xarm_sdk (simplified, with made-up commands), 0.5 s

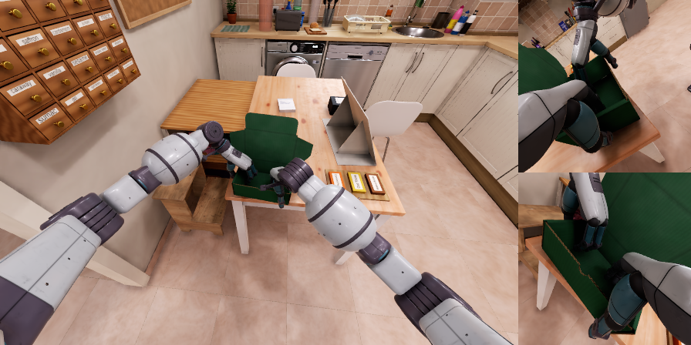R 688 -40 765, -3 -5 -100, 97 22 -4, 102, tips 21 -4 153, 30 119 155, 6 119 155. L 752 123 764, 0 0 -100, 9 100 0, 28, tips 21 -33 152, 29 -81 153, 6 -82 153. Base. Head 4 48. Camera 199 6 1425, 67 5 -74, 7 -100 0
right.set_servo_cartesian([688.4, -39.5, 765.1, -177.8, 2.3, 103.0])
right.set_gripper_position(731)
right.move_thumb(21.2, -3.5, 153.2)
right.move_index(30.2, 119.4, 154.5)
right.move_middle(5.9, 119.1, 154.7)
left.set_servo_cartesian([752.0, 123.3, 764.2, 179.8, 0.1, 174.9])
left.set_gripper_position(197)
left.move_thumb(20.7, -33.0, 152.1)
left.move_index(29.1, -80.5, 153.2)
left.move_middle(6.1, -81.6, 152.7)
base.move(0.0, 0.0, 0.0)
head.move(4.1, 47.9)

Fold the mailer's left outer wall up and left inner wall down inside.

right.set_servo_cartesian([685.5, -39.8, 754.3, -174.9, 1.9, 103.3])
right.set_gripper_position(718)
right.move_thumb(22.2, -2.6, 153.2)
right.move_index(30.0, 119.8, 154.7)
right.move_middle(6.6, 117.1, 156.5)
left.set_servo_cartesian([753.2, 122.6, 760.3, 180.0, -0.1, 174.9])
left.set_gripper_position(239)
left.move_thumb(22.0, -30.8, 153.0)
left.move_index(30.2, -85.6, 154.2)
left.move_middle(6.1, -86.2, 154.8)
head.move(4.2, 47.9)
